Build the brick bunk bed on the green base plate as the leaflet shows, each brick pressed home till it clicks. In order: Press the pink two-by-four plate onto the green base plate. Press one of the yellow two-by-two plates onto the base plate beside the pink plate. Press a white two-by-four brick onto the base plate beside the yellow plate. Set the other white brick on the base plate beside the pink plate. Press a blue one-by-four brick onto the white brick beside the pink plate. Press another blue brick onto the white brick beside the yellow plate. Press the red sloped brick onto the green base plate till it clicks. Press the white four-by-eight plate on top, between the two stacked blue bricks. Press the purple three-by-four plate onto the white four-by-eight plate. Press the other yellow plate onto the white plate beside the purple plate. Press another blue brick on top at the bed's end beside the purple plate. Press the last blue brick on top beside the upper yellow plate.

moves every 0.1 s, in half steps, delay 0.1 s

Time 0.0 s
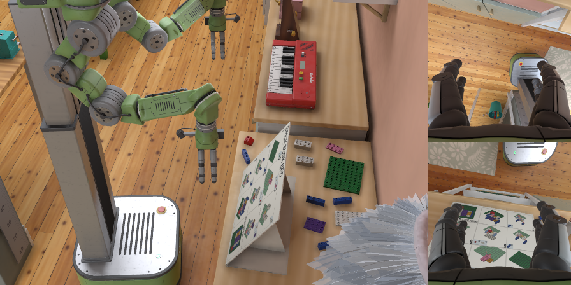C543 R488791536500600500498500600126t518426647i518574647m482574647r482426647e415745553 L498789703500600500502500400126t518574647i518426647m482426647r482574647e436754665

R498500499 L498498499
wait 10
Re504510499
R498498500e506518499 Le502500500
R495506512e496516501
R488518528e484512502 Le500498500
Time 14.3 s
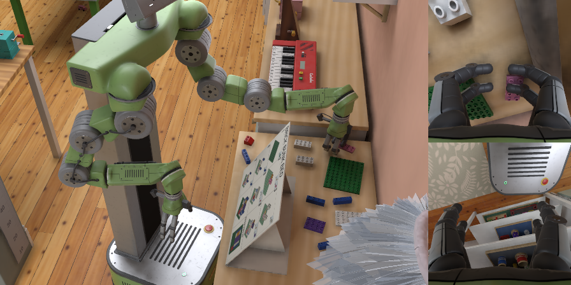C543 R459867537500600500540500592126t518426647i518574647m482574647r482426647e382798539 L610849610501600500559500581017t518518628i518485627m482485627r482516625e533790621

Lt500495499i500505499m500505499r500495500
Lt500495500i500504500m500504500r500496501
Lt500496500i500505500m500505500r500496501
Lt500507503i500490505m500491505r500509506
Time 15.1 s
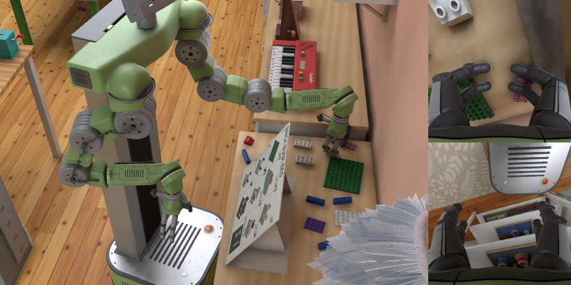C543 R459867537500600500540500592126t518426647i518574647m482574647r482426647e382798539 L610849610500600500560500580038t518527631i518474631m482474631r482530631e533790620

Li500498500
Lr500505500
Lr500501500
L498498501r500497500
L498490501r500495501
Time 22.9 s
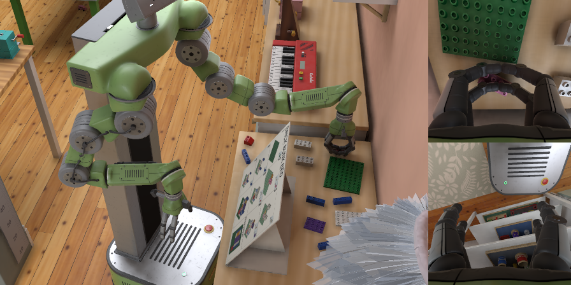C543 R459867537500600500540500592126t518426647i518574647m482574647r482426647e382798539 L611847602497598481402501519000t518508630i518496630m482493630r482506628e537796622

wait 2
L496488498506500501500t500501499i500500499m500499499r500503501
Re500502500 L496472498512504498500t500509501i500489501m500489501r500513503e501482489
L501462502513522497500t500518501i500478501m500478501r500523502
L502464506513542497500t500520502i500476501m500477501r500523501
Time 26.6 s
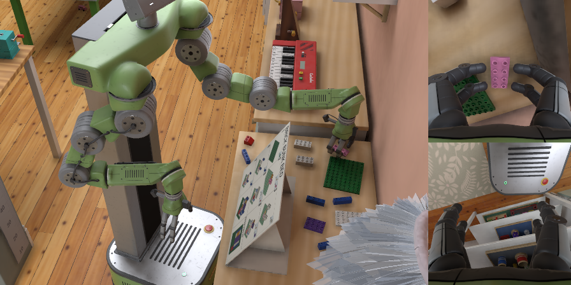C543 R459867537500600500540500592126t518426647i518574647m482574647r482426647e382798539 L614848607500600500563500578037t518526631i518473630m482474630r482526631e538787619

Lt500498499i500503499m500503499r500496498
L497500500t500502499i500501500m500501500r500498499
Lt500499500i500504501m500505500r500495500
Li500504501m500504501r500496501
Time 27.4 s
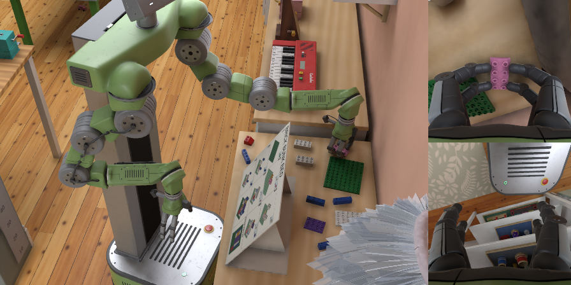C543 R459867537500600500540500592126t518426647i518574647m482574647r482426647e382798539 L614849607500600500563500578026t518521631i518479631m482479631r482520631e538787619

L498492501t500498498i500507497m500507497
L497478497
L498462476t500497498i500507497m500507497r500492496
L501454450t500496498i500508497m500508497r500491496
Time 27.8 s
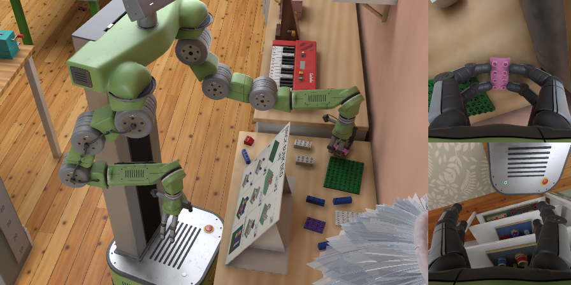C543 R459867537500600500540500592126t518426647i518574647m482574647r482426647e382798539 L614844605500600500563500578026t518521631i518480631m482480631r482521631e538785618

L501460428500488500500i500509496m500509496r500490495
L501472412500474500500t500495498i500510496m500510496r500489495
L501484406500468500500t500494497i500511495m500511495r500488494
L501492406500466500500
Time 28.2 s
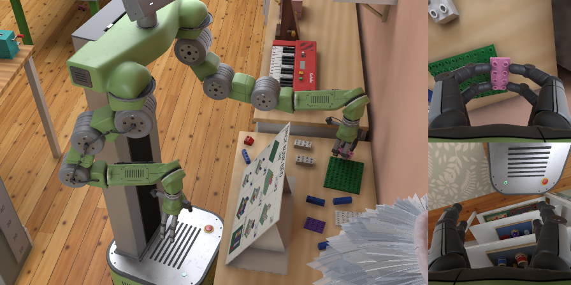C543 R459867537500600500540500592126t518426647i518574647m482574647r482426647e382798539 L615839589500600500553500585025t518521631i518480631m482480631r482521631e541781609

L500504415499468498500t500493496i500512494m500512494r500487493
L501512428499474498500
L501516450499484498500
L499514473499492498500
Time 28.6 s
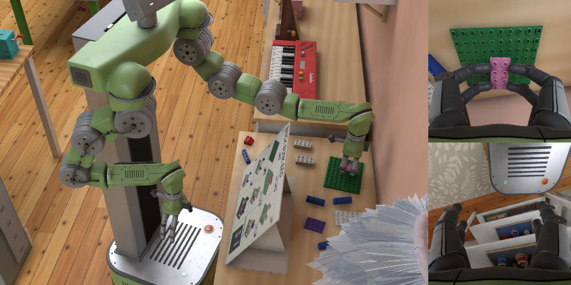C543 R459867537500600500540500592126t518426647i518574647m482574647r482426647e382798539 L615841571501600501532499595025t518521630i518480631m482480631r482521631e544777600

L497510490
L499502498
hold
hold
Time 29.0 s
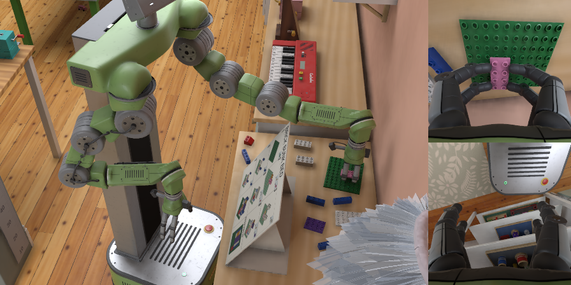C543 R459867537500600500540500592126t518426647i518574647m482574647r482426647e382798539 L615842569501600500531499595025t518521630i518480631m482480631r482521631e544777600

hold
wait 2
L495506504
L494514505
L495514504
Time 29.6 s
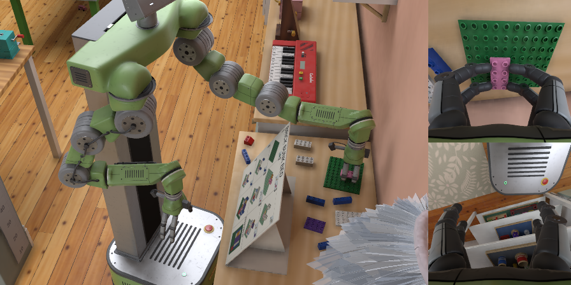C543 R459867537500600500540500592126t518426647i518574647m482574647r482426647e382798539 L615844570501600500531500595025t518521630i518480631m482480631r482521631e543779600

L498508501
L500504500
L498504501
L498504501
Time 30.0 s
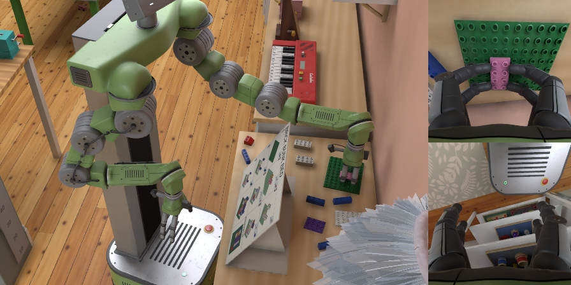C543 R459867537500600500540500592126t518426647i518574647m482574647r482426647e382798539 L615846570501600500531500595025t518521630i518480631m482480631r482521631e543779600

hold
L498500501
L498502501
hold
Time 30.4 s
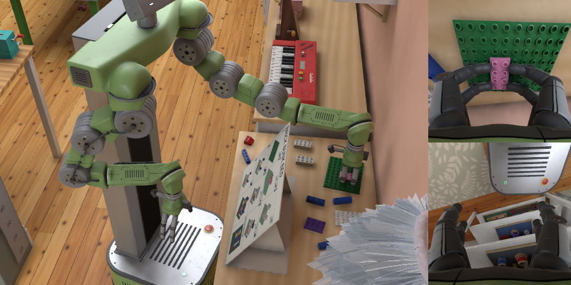C543 R459867537500600500540500592126t518426647i518574647m482574647r482426647e382798539 L615846570501600500531499595025t518521630i518480631m482480631r482521631e543779600

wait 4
L498506501t500491495i500516492m500516492r500483491
L498510501
L498516501
L498520501r500482491
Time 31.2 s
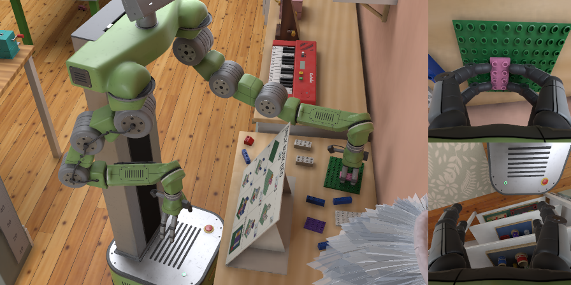C543 R458867537500600500540500592126t518426647i518574647m482574647r482426647e382798539 L615846570501600500531500595026t518521630i518480630m482480631r482521631e544779600

L498526501
L497530503
L497528503
hold
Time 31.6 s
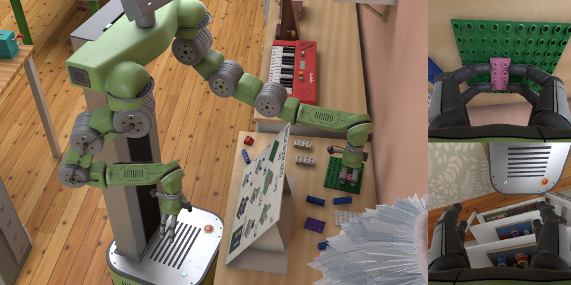C543 R458867537501600500540500592126t518426647i518574647m482574647r482426647e382798539 L615847570502600500531500595026t518521630i518480630m482480630r482521631e544779600

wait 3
L497512503501500504500t500495498i500509496m500509496r500491496
L497500503t500499500i500501500m500501500r500499500
L497498503t500501500i500499500m500499500r500501500
Lt500502500i500498500m500498500r500502500
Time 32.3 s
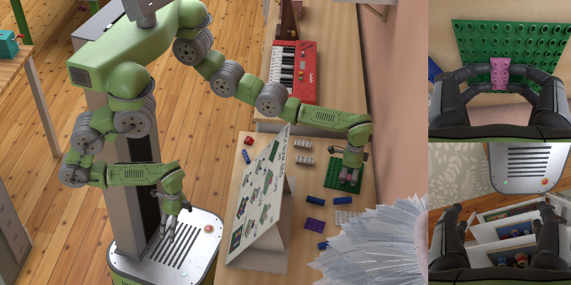C543 R459867537500600500540500592126t518426647i518574647m482574647r482426647e382798539 L615847570500600500531500595026t518521630i518480630m482480630r482521630e544779600

Lt500503500i500497500m500497500r500503500
Lt500504500i500496500m500496500r500503500
Li500496500m500496500r500504500
Lm500496500
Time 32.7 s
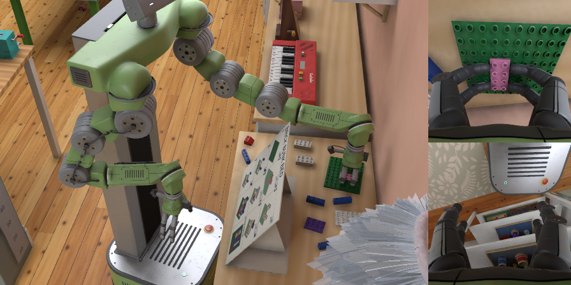C543 R459867537500600500540500592126t518426647i518574647m482574647r482426647e382798539 L615847570500600500531500595032t518525630i518477630m482476630r482524630e544779600

Li500498500
L498496501t500501500i500498500m500497500r500503500
L498486501t500502500i500497500m500497500r500503500
L495472504
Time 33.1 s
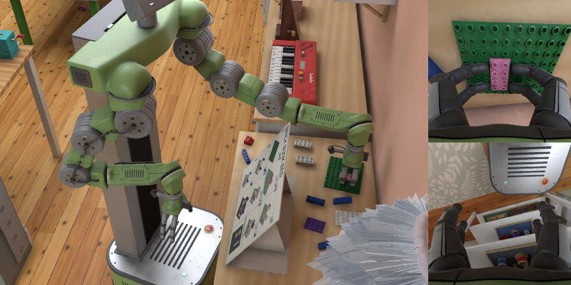C543 R459867537500600500540500592126t518426647i518574647m482574647r482426647e382798539 L615847570500600500531500595037t518526630i518474630m482473630r482527630e544779600

L474454519500498500500t500502501
L452446536500496500500
L432458553500494500500
L419476565501492502500
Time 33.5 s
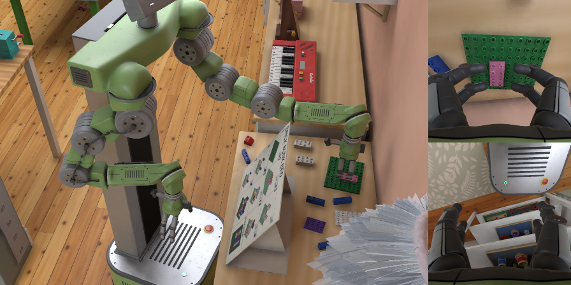C543 R459867537500600500540500592126t518426647i518574647m482574647r482426647e382798539 L606836577501600500529500596041t518529631i518472630m482471630r482528630e534786605

L414490569501490502500
L413492568501488502500
L413492568500488503500
L413492568501488504500
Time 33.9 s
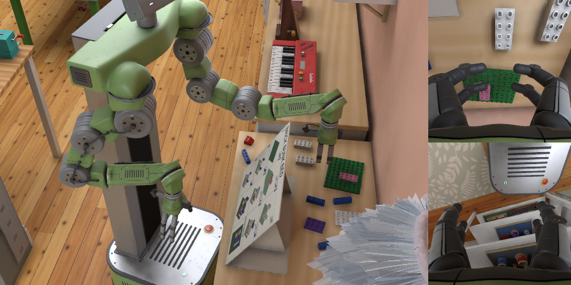C543 R459867537500600500540500592126t518426647i518574647m482574647r482426647e382798539 L589834590502600500522500598041t518529631i518472630m482471630r482529630e516794615

L413494568503488503500
L415496566501490502500
L422498563500492503500
L433504554501494504500
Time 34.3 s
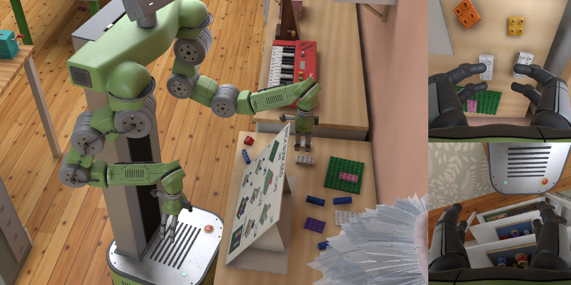C543 R459867537500600500540500592126t518426647i518574647m482574647r482426647e382798539 L569833606502600499513501599041t518529631i518472630m482471630r482529630e498796623

L455514536503496503500
L477518519
L491512508
L497504503
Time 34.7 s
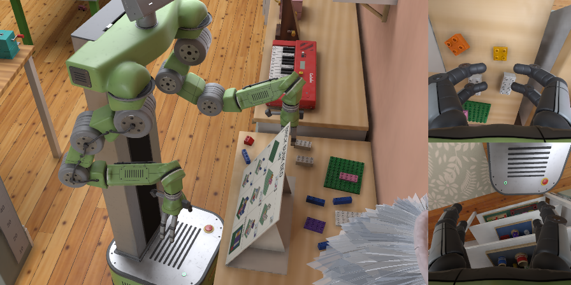C543 R459867537500600500540500592126t518426647i518574647m482574647r482426647e382798539 L563835611501600500511500599041t518529631i518472630m482471630r482529630e491798625

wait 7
L500500500
hold
hold
L499530498500502500500e493510503
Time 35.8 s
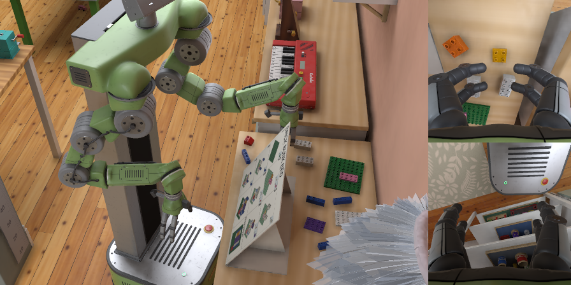C543 R459867537500600500540500592126t518426647i518574647m482574647r482426647e382798539 L562835611500600500511500599041t518529631i518472630m482471630r482529630e491798625

L497558500500506500500
L497556500
L500538500
L500526500
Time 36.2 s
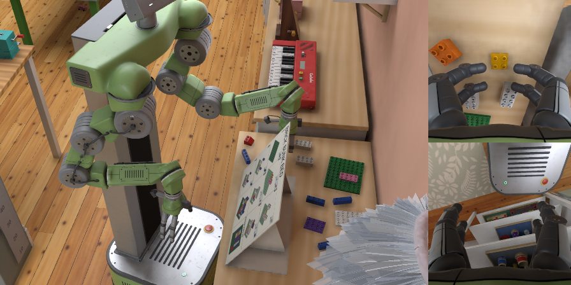C543 R459867537500600500540500592126t518426647i518574647m482574647r482426647e382798539 L562845610500600500514500599041t518529631i518472630m482471630r482529630e489803626

L499520498
L500512500
hold
L500502500
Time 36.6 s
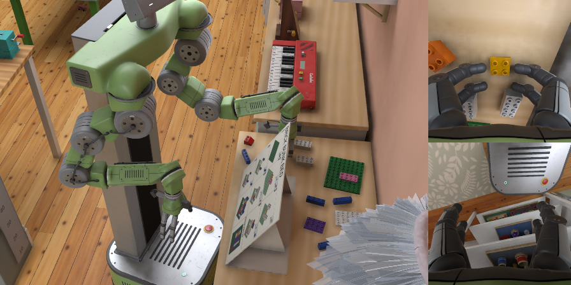C543 R459867537500600500540500592126t518426647i518574647m482574647r482426647e382798539 L562849610500600500514500599041t518529631i518472630m482471630r482529630e489805626

Lt500496500i500503500m500503500r500497500
Lt500490500i500508500m500508500r500492500
L498498501t500494500i500506500m500506500r500494500
Lt500498499i500503499m500503499r500497499
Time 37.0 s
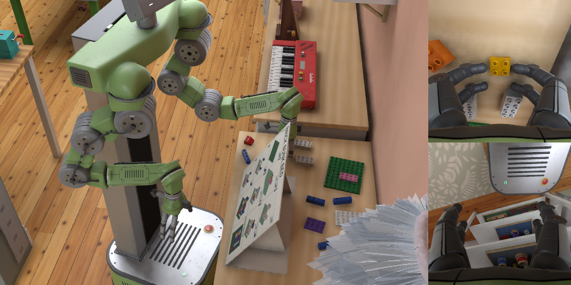C543 R459867537500600500540500592126t518426647i518574647m482574647r482426647e382798539 L562849610500600500514500599031t518523631i518476630m482475630r482524630e489805626

Lt500499498i500503498m500503498r500497498
L500500500i500504498m500503498r500497498
Lt500498499r500497499
Lt500498500i500503500m500503500r500497500
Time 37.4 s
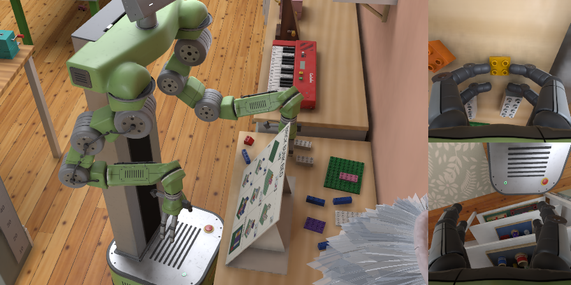C543 R459867537500600500540500592126t518426647i518574647m482574647r482426647e382798539 L562849610500600500514500599026t518521629i518479629m482480628r482520629e489805626

Lt500497500i500503500
Li500504500m500502500r500498500
Lt500496499i500504499m500502500r500498500
Li500505499
L500500500
L500496500
L500490500
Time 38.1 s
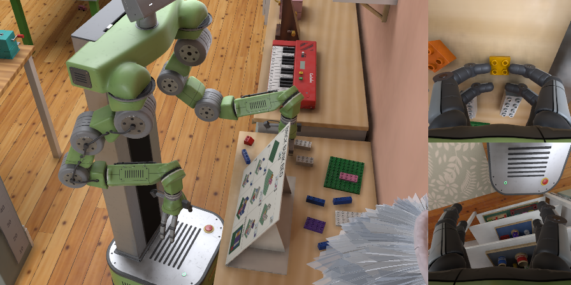C543 R459867537500600500540500592126t518426647i518574647m482574647r482426647e382798539 L562849610500600500514500599026t518521630i518479630m482483629r482517629e489804626

L500484500
L500484500t500495499i500506498m500502500r500498500
L498490501
hold
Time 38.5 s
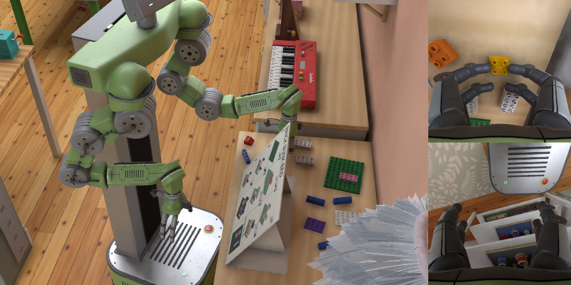C543 R459867537500600500540500592126t518426647i518574647m482574647r482426647e382798539 L562846610500600500514500599025t518520631i518479631m482484629r482516629e489803626

hold
L500500500
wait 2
L500488500
L507476497500496500500
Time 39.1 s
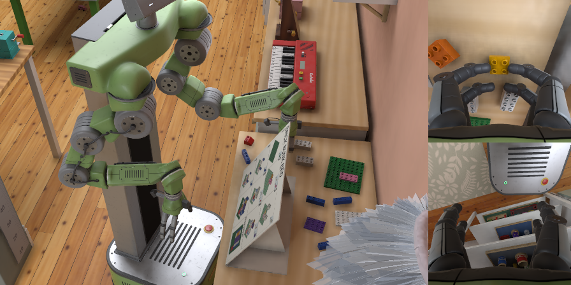C543 R459867537500600500540500592126t518426647i518574647m482574647r482426647e382798539 L562846610500600500514500599025t518520631i518479631m482485629r482515629e490803626

L540468480498480501500
L574466464498460501500
L587472455500446500500e591474473
Re500496500 L587482455500438500500e585476472
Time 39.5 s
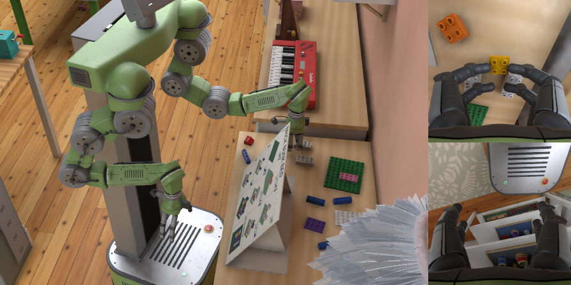C543 R459867537500600500540500592126t518426647i518574647m482574647r482426647e382798539 L575838604499600500487500599025t518520631i518479631m482485629r482515629e504798622

L581488457499434498500
L577492458499434498500
L574494461499434498500
L575496460500432497500
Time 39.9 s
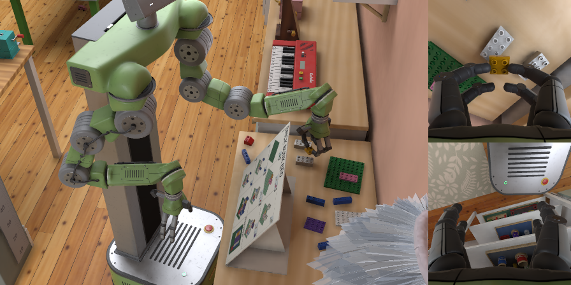C543 R459867537500600500540500592126t518426647i518574647m482574647r482426647e382798539 L591837596499600500446500584025t518520631i518479631m482485629r482515629e523795615

L580500459500432497500
L583506459499436498500
L581512460497442497500
L572516465499452496500
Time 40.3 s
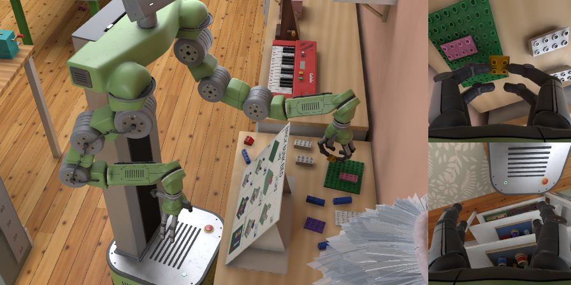C543 R459867537500600500540500592126t518426647i518574647m482574647r482426647e382798539 L609838587498600500413498549025t518520631i518479631m482485629r482515629e539788609

L551518477499470496500
L528518487497486497500
L512512496
hold
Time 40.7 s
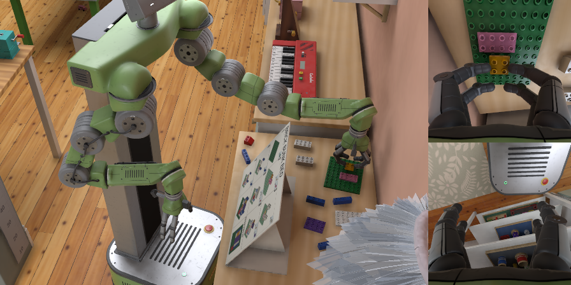C543 R459867537500600500540500592126t518426647i518574647m482574647r482426647e382798539 L619842582499600499405499531025t518520631i518479631m482485629r482515629e546782606

hold
hold
hold
hold
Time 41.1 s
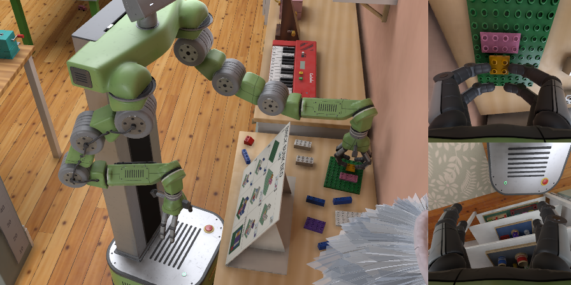C543 R459867537500600500540500592126t518426647i518574647m482574647r482426647e382798539 L619842582500600499405500531025t518520631i518479631m482485629r482515629e546782606

hold
L498506501502500499500
L500514503503502497500
L498514501
L498508501
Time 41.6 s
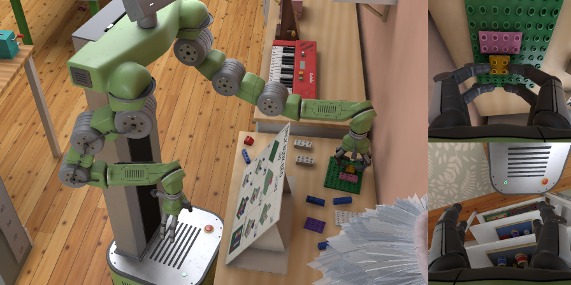C543 R459867537500600500540500592126t518426647i518574647m482574647r482426647e382798539 L619844582501600500405501532025t518520631i518479631m482485629r482515629e545783606

L498506501
L498504501
L497502500
L496502498
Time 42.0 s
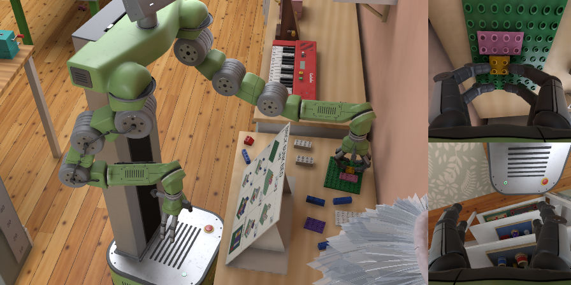C543 R459867537500600500540500592126t518426647i518574647m482574647r482426647e382798539 L619846582501600500405501532025t518520631i518479631m482485629r482515629e545783606

L499502498
L499502498
L498502501
hold
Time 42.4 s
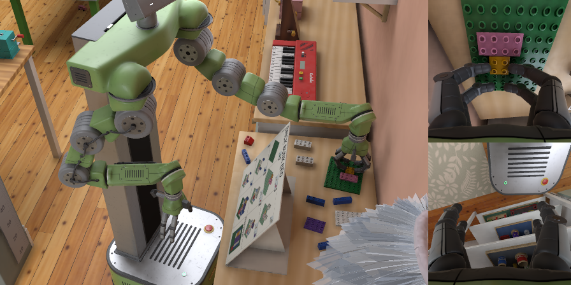C543 R459867537500600500540500592126t518426647i518574647m482574647r482426647e382798539 L619846582501600500405501532025t518520631i518478631m482485629r482515629e545783606

hold
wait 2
L498506501t500494497i500511495m500503498r500497498
L498508501t500491495i500516492m500508496r500492496
L498512501t500490495i500516492m500508496r500492496
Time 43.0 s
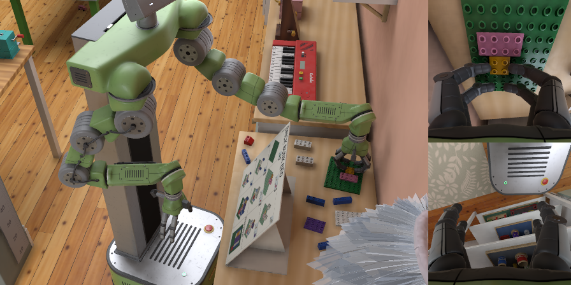C543 R459867537500600500540500592126t518426647i518574647m482574647r482426647e382798539 L619846582501600500405501532025t518520631i518479630m482489626r482511626e545783606

L498516501
R500500500 L496518501i500515494m500502500r500498500
L496520501t500491496i500513495m500498501r500502501
Lt500492497i500511496m500496502r500504502
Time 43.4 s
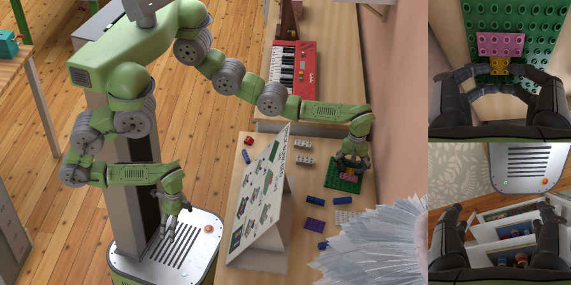C543 R458867537500600500540500592126t518426647i518574647m482574647r482426647e382798539 L619847582501600499405501532025t518520630i518479630m482492625r482508625e545783606

Lt500493498i500510496m500495502r500505502
Lt500494499i500509497m500495502r500505502
Lt500495499i500508498
Lt500494499i500509497m500499501r500501501
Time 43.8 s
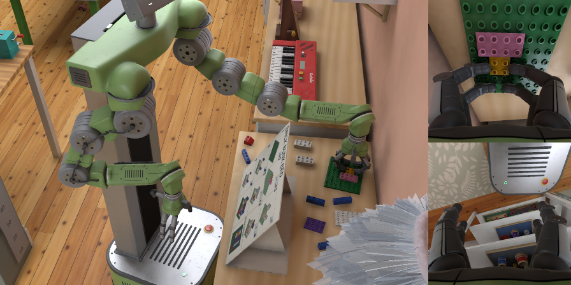C543 R458867537500600500540500592126t518426647i518574647m482574647r482426647e382798539 L619847582501600499405501532026t518520629i518479630m482486628r482513628e545783606

Lt500493498i500511496m500502499r500498499
Lt500491498i500513495m500504498r500496498
Lt500491497i500515494m500505497r500495497
L497514503t500493498i500511496m500503499r500497499
L497508503t500498500i500504499m500499501r500501501
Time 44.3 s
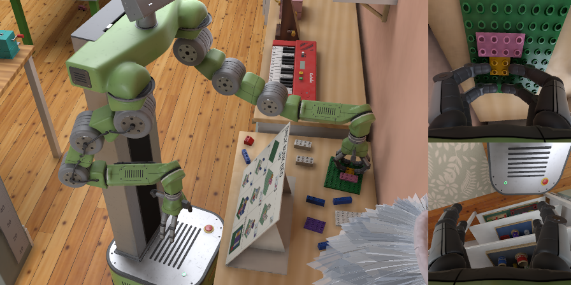C543 R458867537500600500540500592126t518426647i518574647m482574647r482426647e382798539 L619847582501600499405501532026t518520629i518479630m482491625r482509625e546783606

L497500503t500501500i500499500m500496502r500504502
Lt500502500m500495502r500505502
L497500500t500503500i500498500m500495501r500505501
Lt500503500i500497500m500496500r500504500
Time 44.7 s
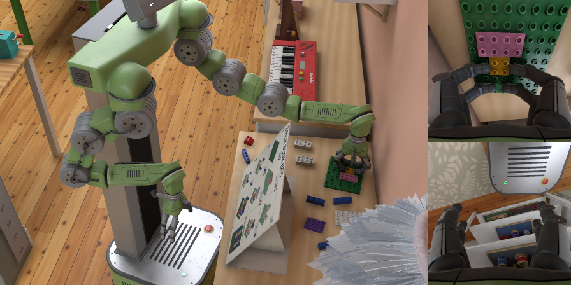C543 R459867537500600500540500592126t518426647i518574647m482574647r482426647e382798539 L619848582501600500405501532027t518522629i518478629m482486627r482513627e545783606

Lt500505501i500494501m500493501r500507501
Lt500505501m500492502r500509502
Lt500505502i500494501m500492502
Lm500494502r500506502
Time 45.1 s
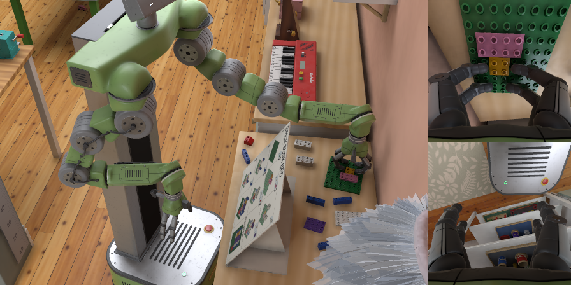C543 R459867537500600500540500592126t518426647i518574647m482574647r482426647e382798539 L619847582501600500405501532036t518526630i518474630m482479629r482522629e545783606

L498494501t500505502i500493501m500494501r500506501
L497482503t500506502i500493501m500495501r500505501
L482470507500510500500t500503501i500497501r500504501
L453466512500528500500t500499499i500502500
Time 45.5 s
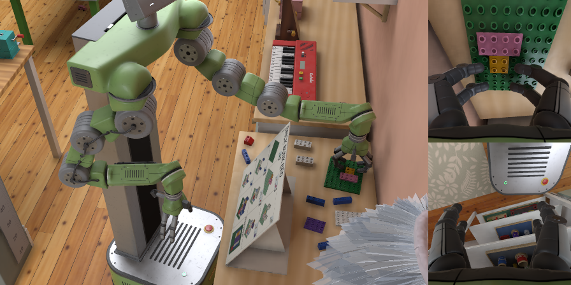C543 R459867537500600500540500592126t518426647i518574647m482574647r482426647e382798539 L616843583501600500407501537049t518532632i518467631m482472630r482527630e544785606

L434472514500546500500t500497499i500505500
L433482516500560500500
L440488515501568502500
L446492513501570502500
